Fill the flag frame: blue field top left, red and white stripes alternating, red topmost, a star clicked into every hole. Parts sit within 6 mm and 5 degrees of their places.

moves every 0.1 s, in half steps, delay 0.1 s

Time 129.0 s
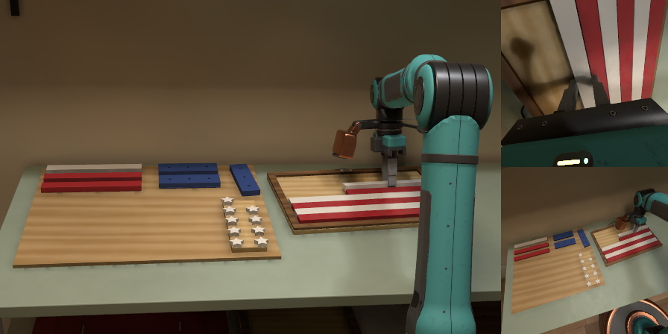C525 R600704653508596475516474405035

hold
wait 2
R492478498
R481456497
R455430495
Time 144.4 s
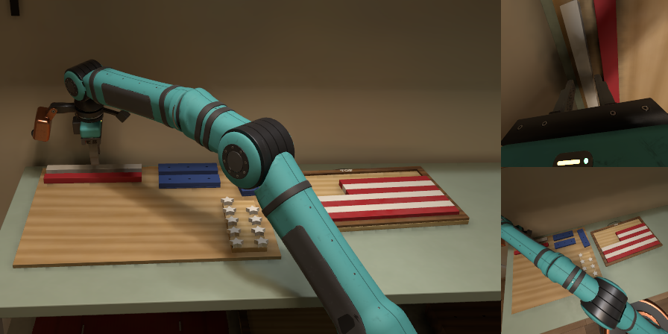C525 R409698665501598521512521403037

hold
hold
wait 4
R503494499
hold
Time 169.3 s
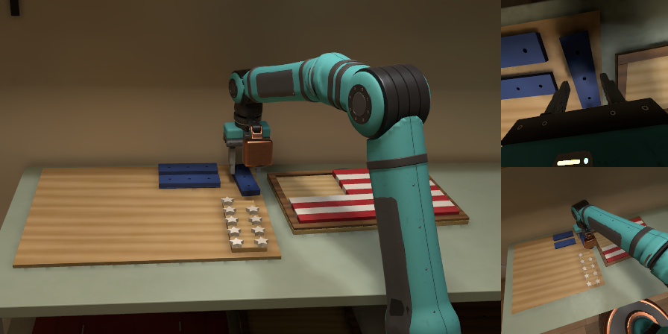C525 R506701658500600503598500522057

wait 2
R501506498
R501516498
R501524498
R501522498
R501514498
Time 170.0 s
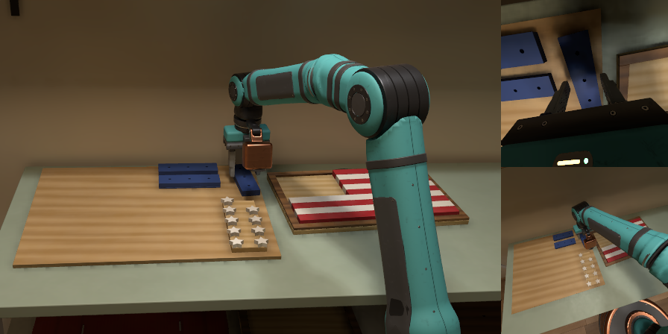C525 R506703658500600503598500522057

R501506498
hold
hold
R501496498500500500484
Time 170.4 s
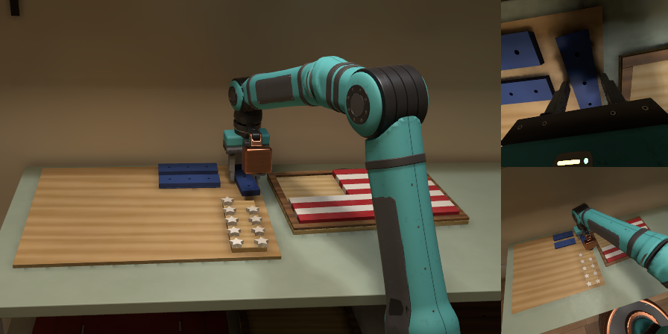C525 R506706658499600503598500522057

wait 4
R503496499500500500492
hold
hold
hold
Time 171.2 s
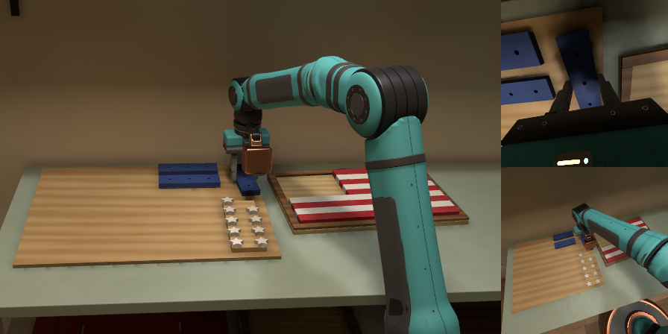C525 R506705659500600503598500522047

R505480496
R510458494
R529428488
R546412481500502500500
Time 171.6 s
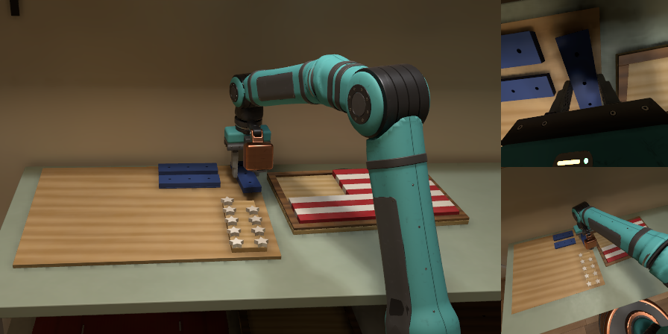C525 R507702658500600503598500522047

R557420475500510500500
R555442476498522499500
R543466482499534497500
R531482487497540496500
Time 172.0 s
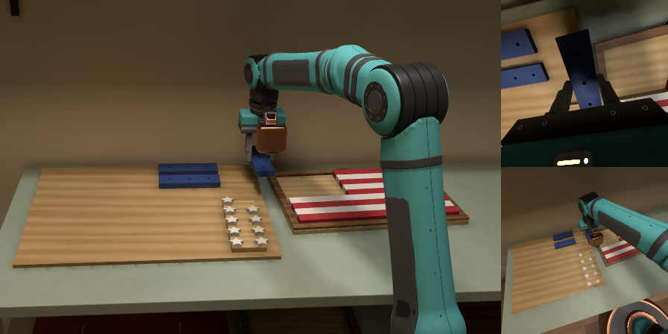C525 R516689655500600502599500514047

R524488488497544496500
R523490489497544496500
R525490490497546496500
R526490489497546496500
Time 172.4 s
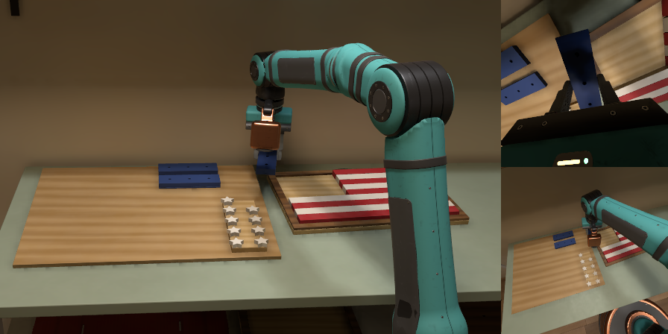C525 R521688653503600500599497487047

R527492487497546496500
R529492488497544496500
R530494486497544496500
R532494485497544496500
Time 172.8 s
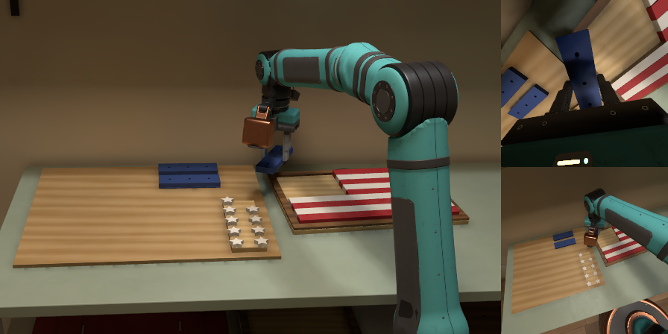C525 R525687651505600498592495460047

R532496485497546496500
R532496485497546496500
R532498485497546496500
R531498484497544496500
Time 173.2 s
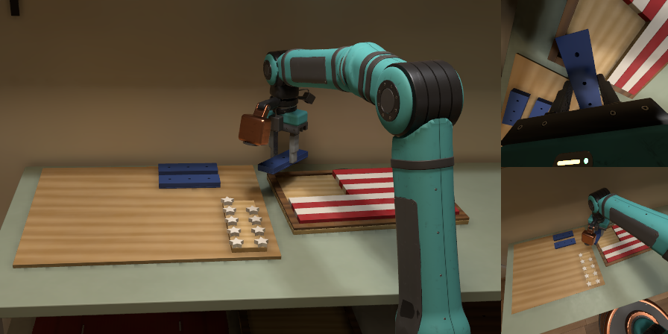C525 R531687649506600494577492436047

R528498485497544496500
R524498488497544496500
R524500488497546496500
R524502488497546496500
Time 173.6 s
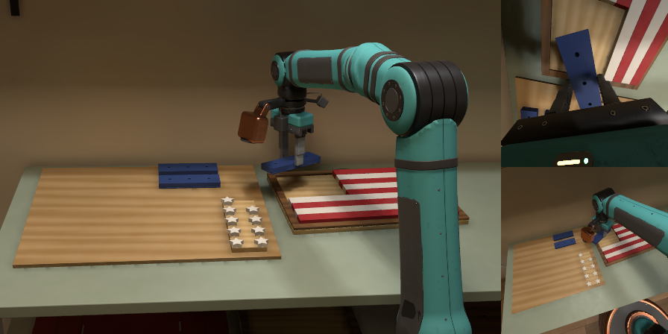C525 R535687647506599491556489418047

R523502489497546496500
R523502489497544496500
R529504488497542496500
R539512482497536496500
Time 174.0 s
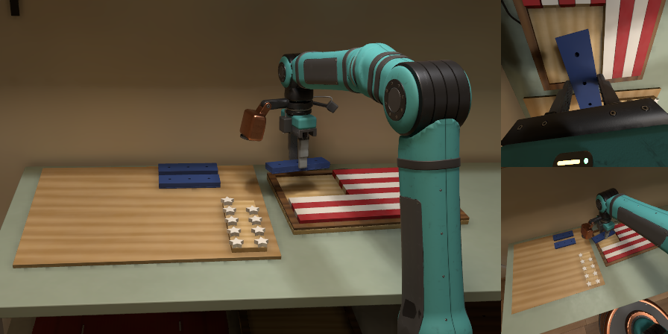C525 R539688645505599487531486406047

R552528477499524497500
R562546475
R549550478
R530544486
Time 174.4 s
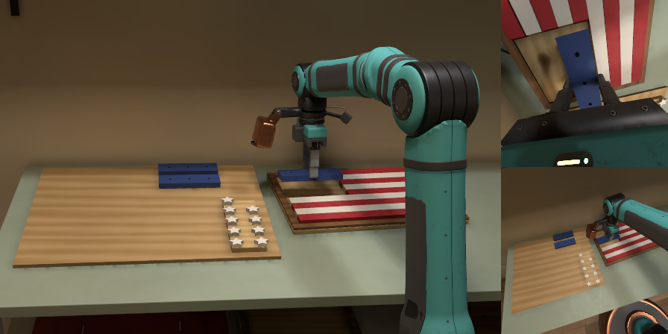C525 R548694641505599486517485403047

R513526493
hold
R501500498
R501498498
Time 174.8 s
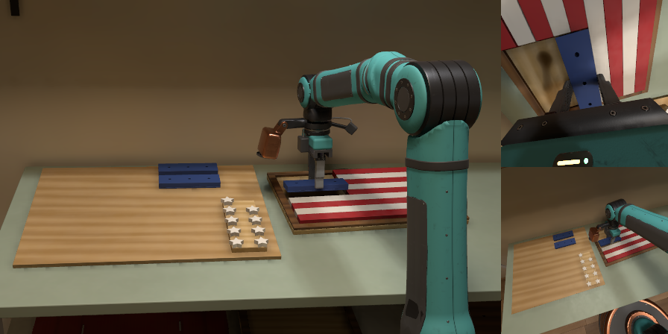C525 R550699640505599486517485403047

hold
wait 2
R501506498498500499500
R501516498
R505518496
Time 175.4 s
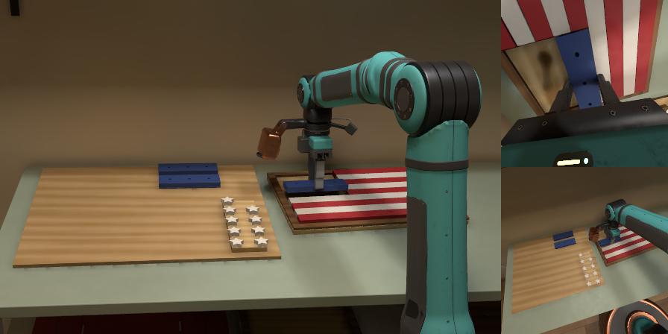C525 R551700640505599486517485403047

R507510495
R507506495
R504506497
R501508498
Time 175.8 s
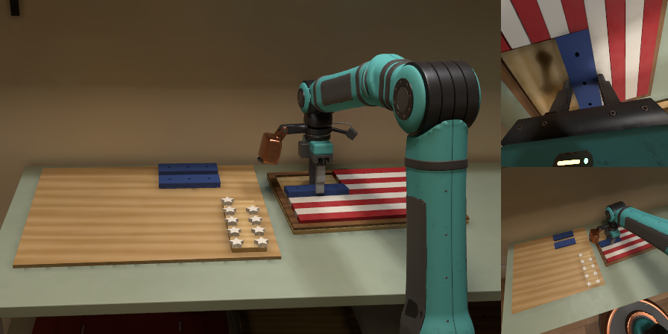C525 R551702640505599485517484403047

R501506498500500500510
hold
hold
hold
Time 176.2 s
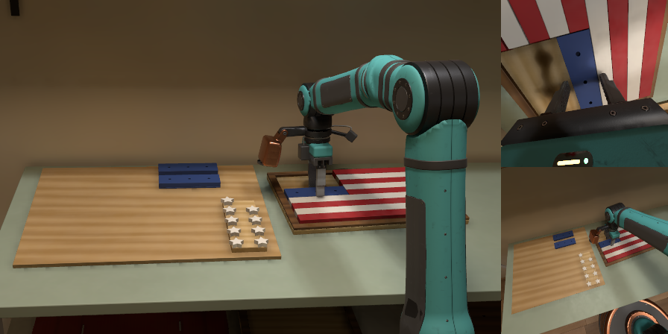C525 R551704640506599485517484403057

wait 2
R494480499
R484460501
R462436503
R443424507
R418426512502502501500
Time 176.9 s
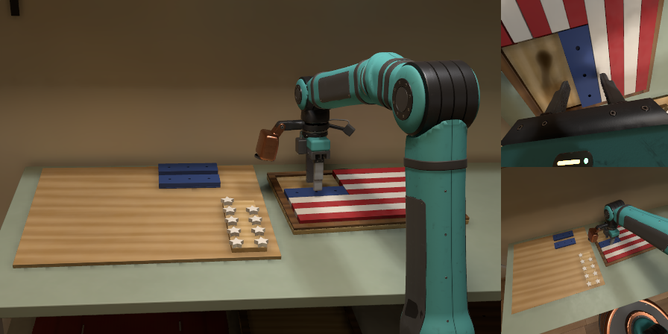C525 R548698640505599485517484403057

R399438514505502503500
R385460515508504502500
R379476517510504503500
R376488520510504503500
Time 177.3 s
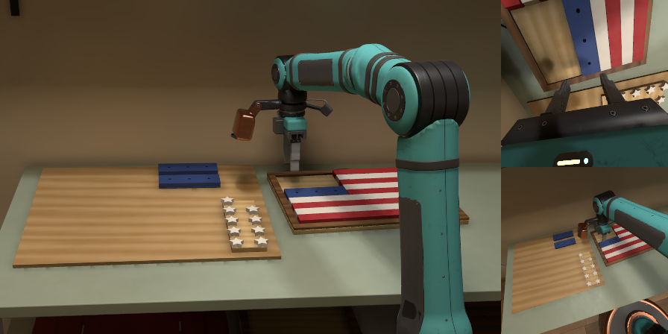C525 R532688643505599488516487402057

R376494520510502503500
R375496517508502502500
R375498517508504502500
R376500520510504503500
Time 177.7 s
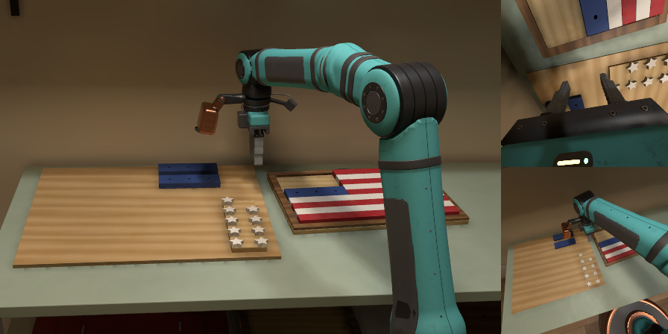C525 R510686647504600493515492401057

R376506520512504504500
R378516519510502503500
R384530517508502502500
R401544514
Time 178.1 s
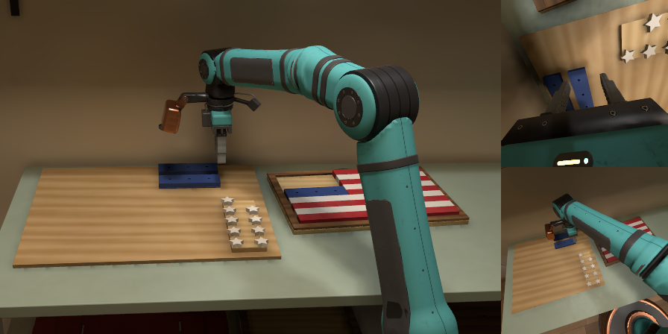C525 R488688650503600499512498401057

R421554509
R451554504
R475544501
R494524499
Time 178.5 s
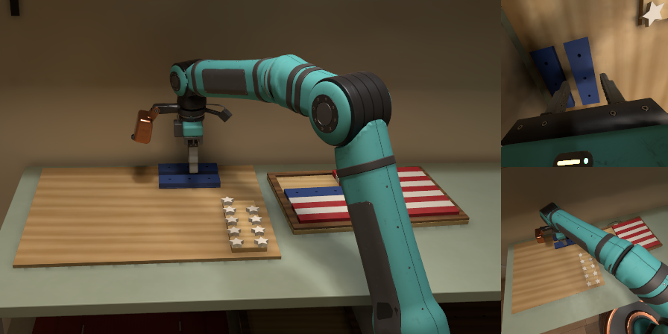C525 R472697653503600500512500401057

hold
R501500498
hold
hold
R501508498
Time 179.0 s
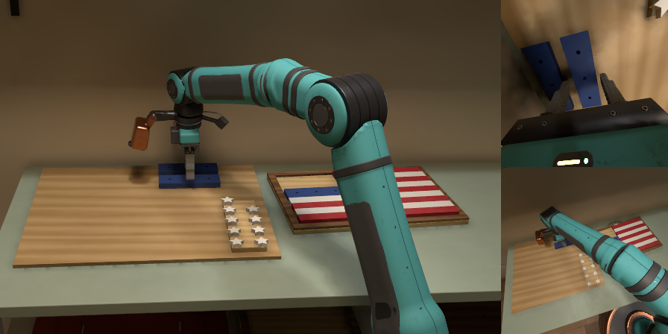C525 R471700653503600500512500401057

R503518499
R503524499
R503522499
R501514498
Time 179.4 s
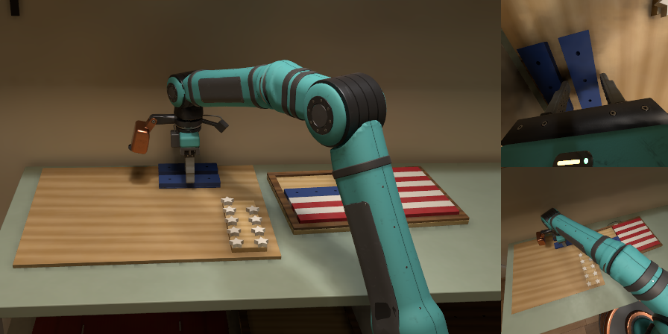C525 R471703653503600500512500401057

hold
hold
hold
R501496498500500500484
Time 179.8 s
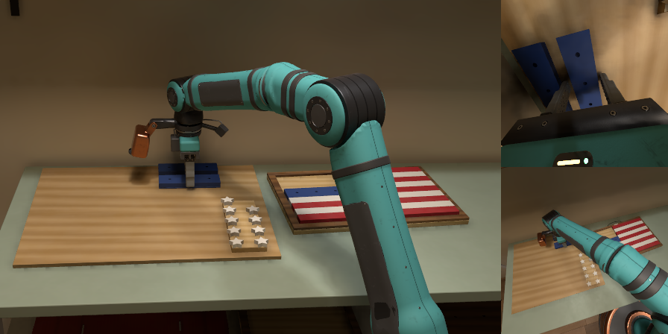C525 R471706653503600500512500401057

hold
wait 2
R502496496502500501492
hold
hold
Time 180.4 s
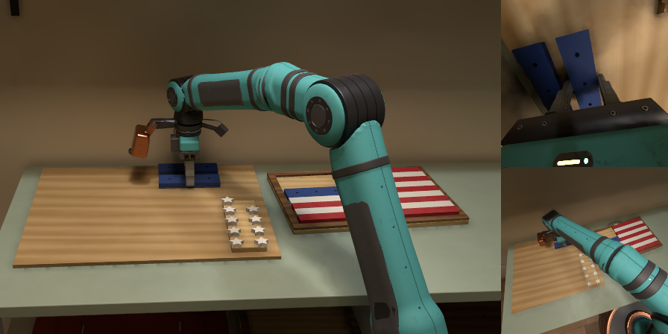C525 R471706653503600500512500401047

hold
hold
R503480499
R509462500
R526436498
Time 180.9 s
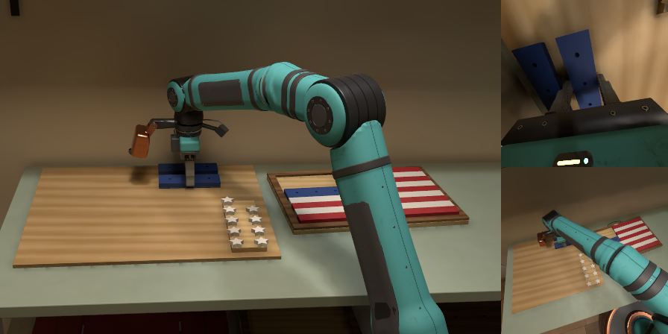C525 R471705653503600501512501401047

R548420498
R575418498498500499500
R598428498496500500500
R611450498494498499500
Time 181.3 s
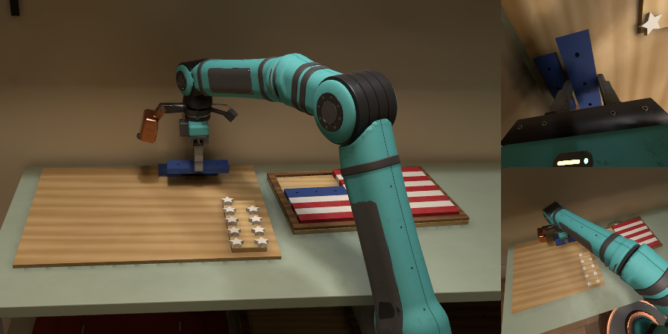C525 R478693653502600501512501401047

R623466497492496498500
R625482496490496497500
R628490496490496497500
R628494496490498497500
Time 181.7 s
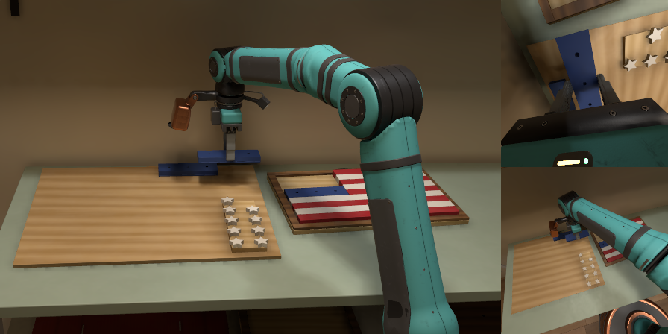C525 R499687653503600496514496401047

R630496496490498497500
R630500496490496497500
R627504497490496497500
R625514496492496498500
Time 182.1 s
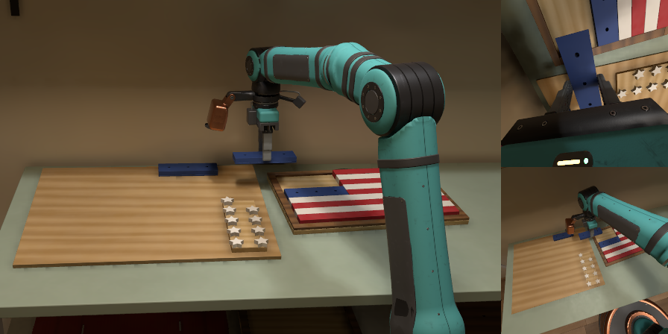C525 R521687652504599490516490402047

R621524496494498499500
R605538497496498498500
R582546497
R550548499
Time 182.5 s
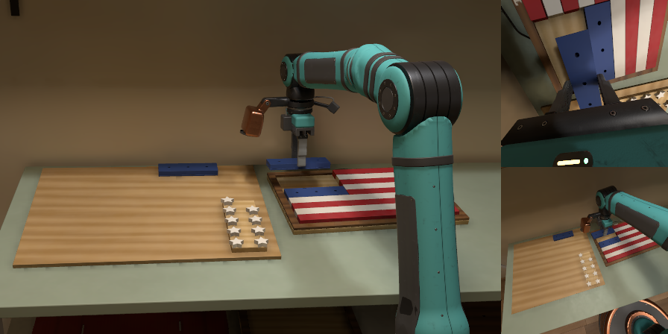C525 R542691652504599486517485403047

R527540500
R510524498
hold
hold
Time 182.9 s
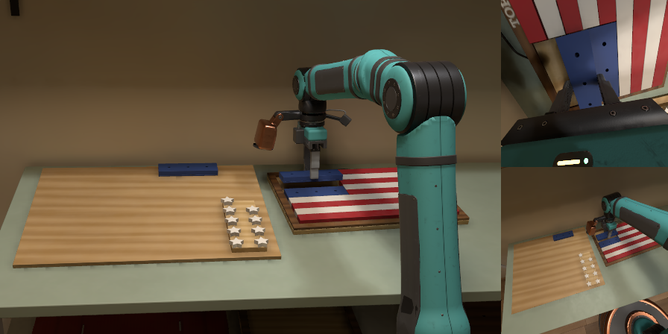C525 R549699652505599486517485403047

hold
R501506498
R501516498497500501500
R505518496
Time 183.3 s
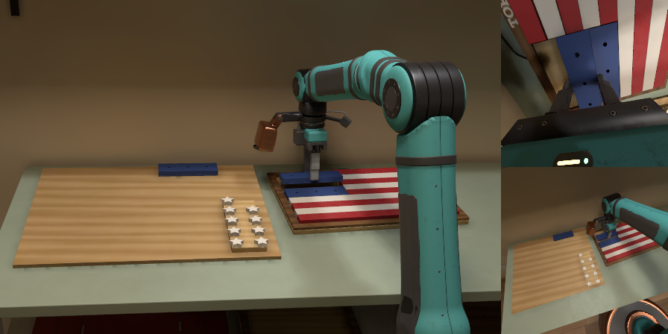C525 R549700652505599486517485403047

R506512492
R507506490
R504506493
R503508499
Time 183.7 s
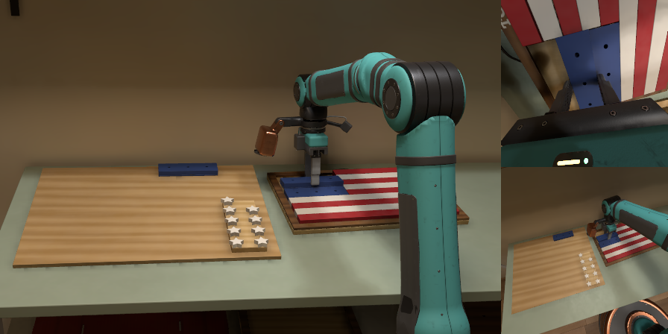C525 R549702651505599485518484403047

R501506498500500500510
R501502498
hold
hold
hold
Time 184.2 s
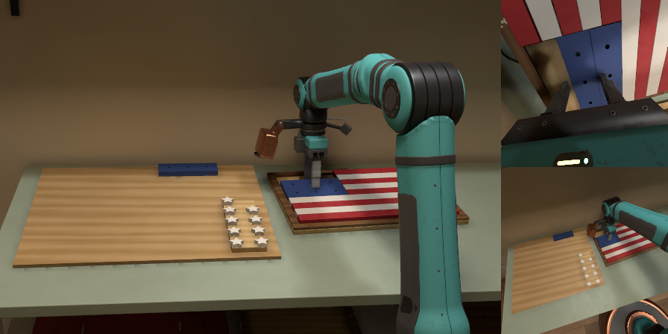C525 R549704651505599485518484403057

hold
R496480500
R486460502
R463436506
R441424510
R416426515506502501500
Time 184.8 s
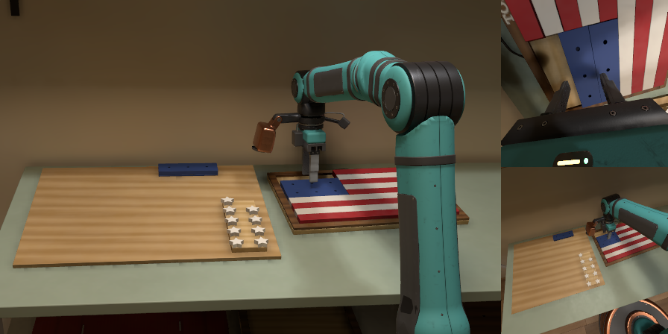C525 R547699652505599485518484403057

R398438520511502501500
R385458522517502502500
R379476526519502503500
R376490527518504505500
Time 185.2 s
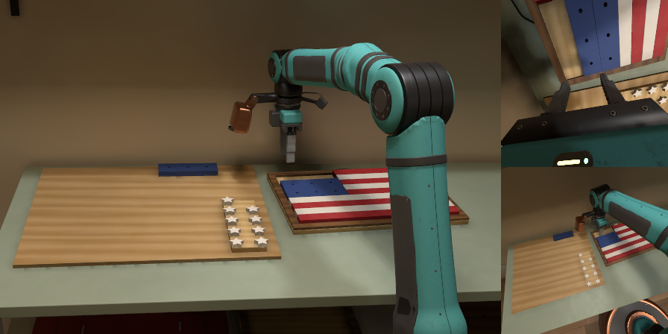C525 R530687655505599490517489402057

R374494528518504505500
R374496528518504505500
R374498528519502503500
R376500527521502504500
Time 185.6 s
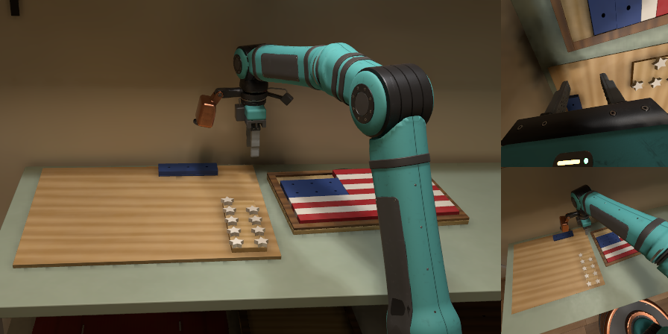C525 R508686661503600500515500401057

R376506527521504504500
R378514528520504506500
R382526525516502504500
R400544521
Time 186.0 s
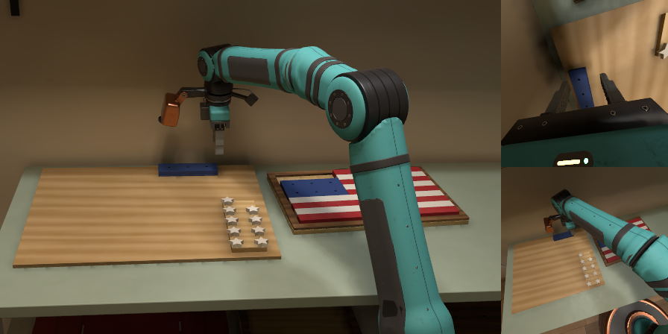C525 R486688666502599512512512401057

R420556516
R451556509
R476544503
R494524499
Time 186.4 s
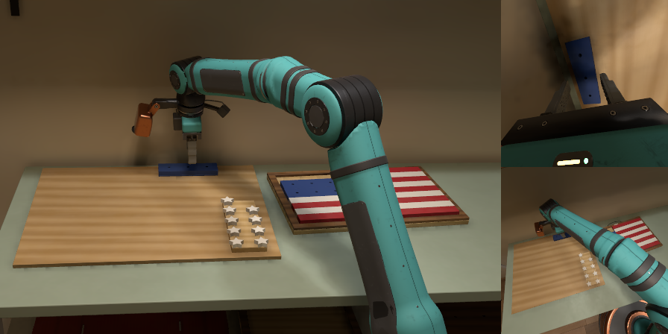C525 R470697669501599516512516402057

hold
R501500498
hold
hold
R501506498
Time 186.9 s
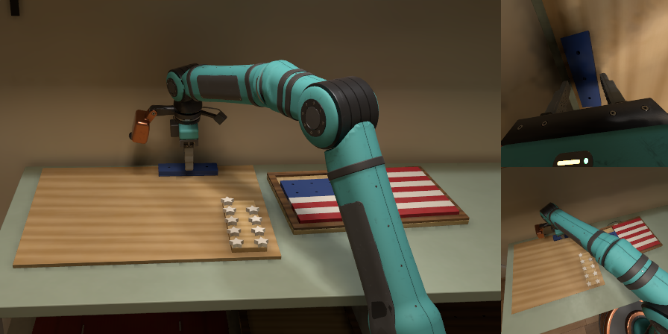C525 R469700670501599516512516402057

R502516501
R501524503
R501522503
R502514501
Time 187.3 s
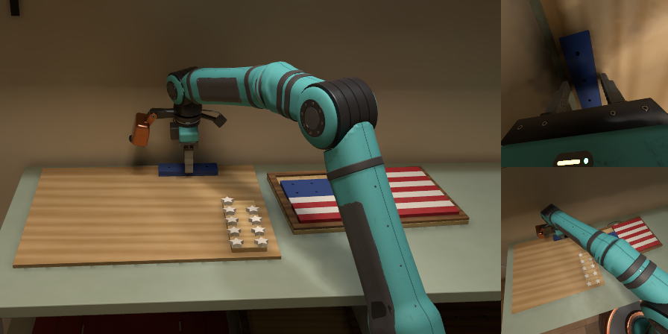C525 R469703670501599516512516402057

hold
hold
hold
R501496498500500500484
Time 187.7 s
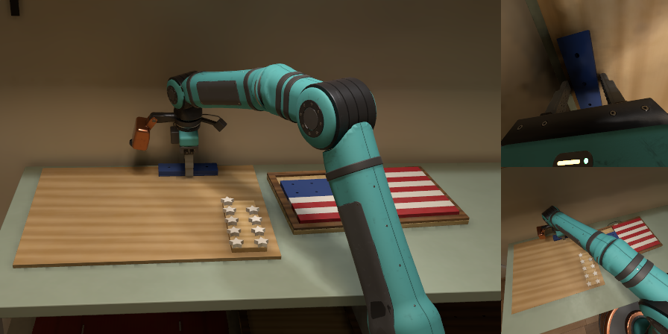C525 R469705670501599516512516402057

hold
hold
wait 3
R504480497500500500490
R508462497
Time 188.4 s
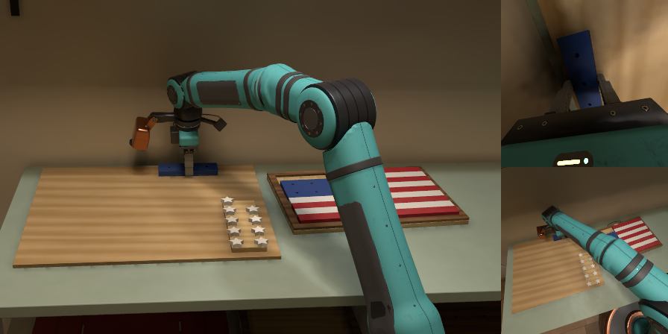C525 R469705670501599516512516402047

R526436498
R547420495
R575418493497500501500
R597428491496500500500
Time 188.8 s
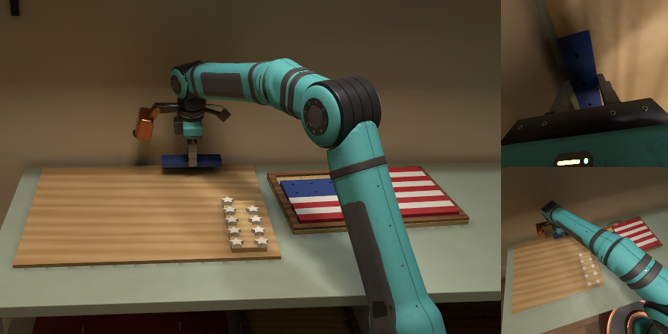C525 R472699670501599516512516402047

R614450488487498498500
R622468486482498495500
R626482486479496496500
R628492487481498497500
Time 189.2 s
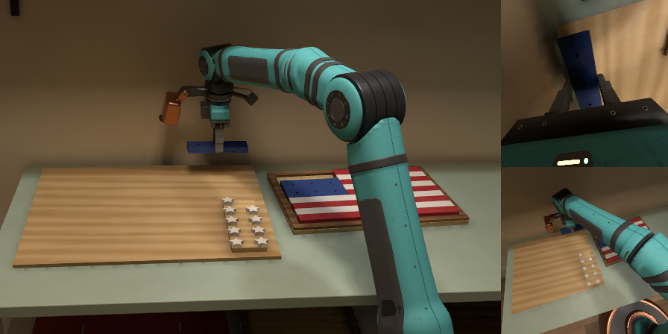C525 R491687668501599510513510401047

R631496486483498498500
R631498486484498496500
R628500487482496495500
R628502487480496494500
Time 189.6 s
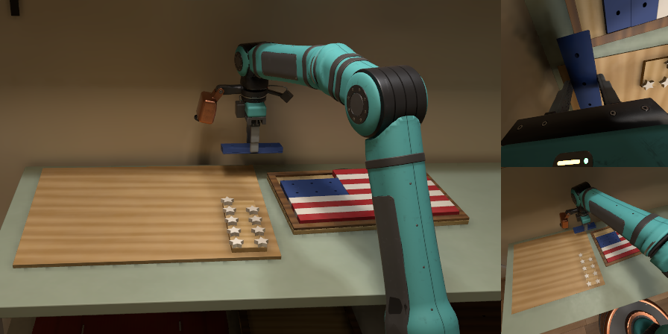C525 R514687666502600499515499401047

R625512488482496495500
R623524488486498497500
R604538490
R582546493
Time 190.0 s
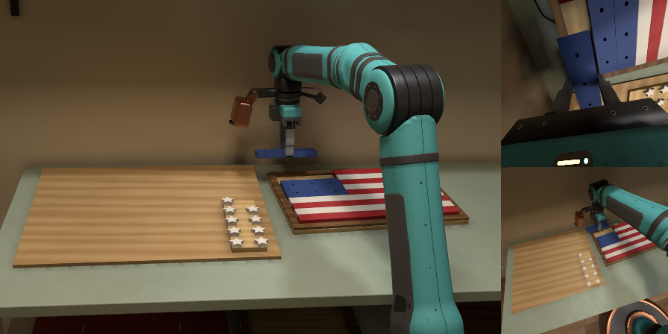C525 R536689664504599489517488402047

R550546494
R527540496
R510524498
hold
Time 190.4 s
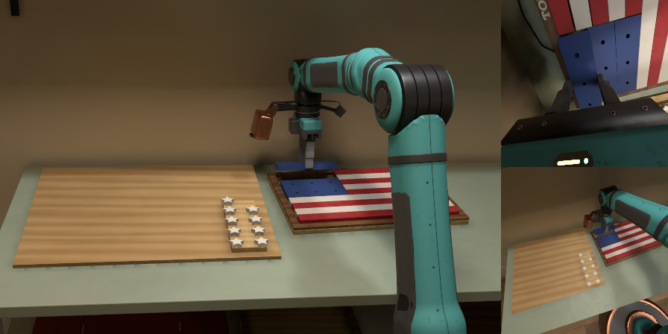C525 R547697663505599487517487402047

hold
hold
R501506498
R502516496499500502500
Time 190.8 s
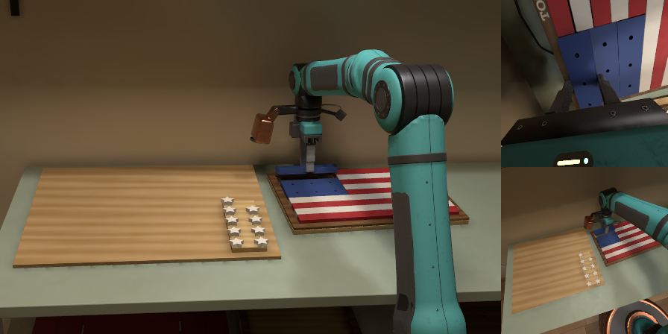C525 R547699664505599487517487402047

R505518494
R506510492
R506506492
R505508496
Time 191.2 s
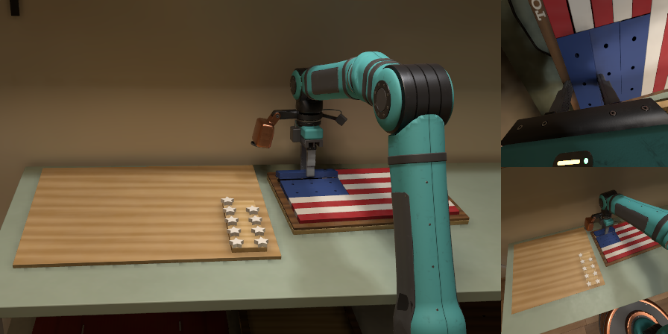C525 R547702663504599487517486402047

R503508499
R501508498500500500510
R501508498500500500509
hold
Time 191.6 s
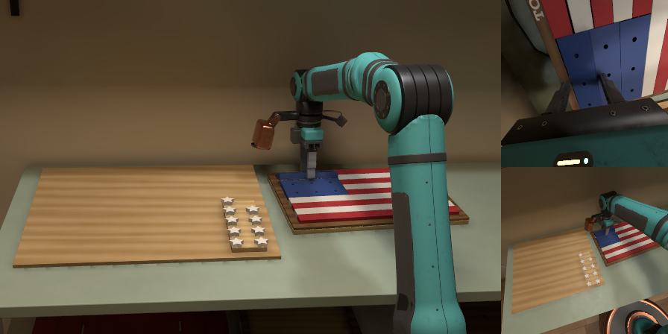C525 R548703663504599486517486403057

hold
hold
hold
R503484499
R503470499
